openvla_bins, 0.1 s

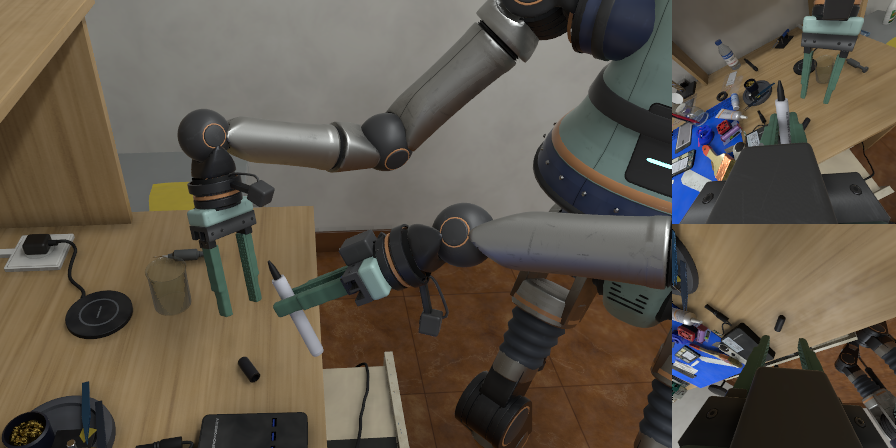R -132 104 858, 16 95 26, 66 -30 69, 42. L -57 93 748, -84 36 42, 27 -39 88, 14. Camera 697, 0 -80 -60

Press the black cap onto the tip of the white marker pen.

127 133 129 128 141 124 132 128 128 128 128 128 127 1
